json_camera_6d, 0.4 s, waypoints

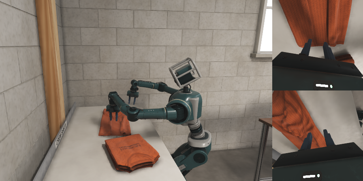R -45 126 1953, -14 95 27, 97 19 -17, 39. L -188 242 1622, -1 97 23, 97 7 -24, 40. Base. Camera 1527, 0 -97 -23
{"right": {"position": [-0.045, 0.126, 1.953], "rotation": [0.218, -0.241, 0.946, 0.966, 0.194, -0.173], "gripper": 0.039}, "left": {"position": [-0.188, 0.242, 1.622], "rotation": [0.252, -0.224, 0.941, 0.968, 0.066, -0.244], "gripper": 0.040}, "base": [0.000, 0.000, 0.000]}

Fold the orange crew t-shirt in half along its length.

{"right": {"position": [-0.045, 0.126, 1.953], "rotation": [0.218, -0.241, 0.946, 0.966, 0.193, -0.174], "gripper": 0.039}, "left": {"position": [-0.188, 0.242, 1.622], "rotation": [0.252, -0.225, 0.941, 0.968, 0.066, -0.243], "gripper": 0.040}, "base": [-0.003, 0.041, -0.081]}
